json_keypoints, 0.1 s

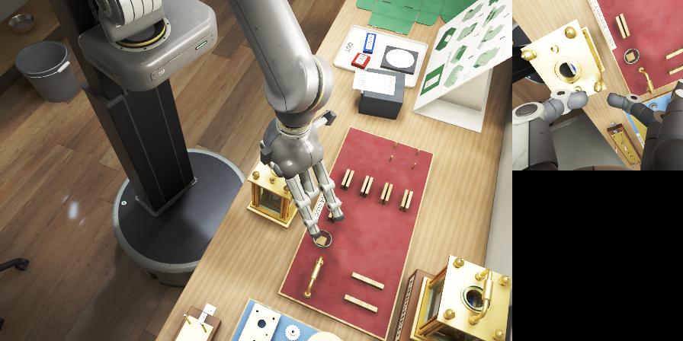R 546 -37 182, 0 0 -100, 97 -24 0, 27, tips 0 -26 158, 30 122 160, 0 24 160, -30 124 157. Base. Camera 799 -410 885, -38 41 -83, 75 66 -1
{"arm": {"points": [546.5, -37.2, 302.1, 523.5, -30.9, 182.1, 569.3, -42.4, 182.0], "thumb": [0.0, -26.3, 157.9], "index": [30.3, 121.7, 159.7], "middle": [0.0, 24.3, 160.0], "ring": [-30.3, 124.2, 157.4]}, "base": [0.0, 0.0, 0.000]}

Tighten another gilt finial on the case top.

{"arm": {"points": [545.8, -37.0, 302.3, 523.2, -31.1, 182.3, 568.8, -42.2, 182.3], "thumb": [0.0, -26.1, 157.9], "index": [30.3, 125.8, 155.6], "middle": [0.0, 24.6, 160.1], "ring": [-30.3, 124.5, 157.6]}, "base": [-0.1, 0.0, 0.000]}
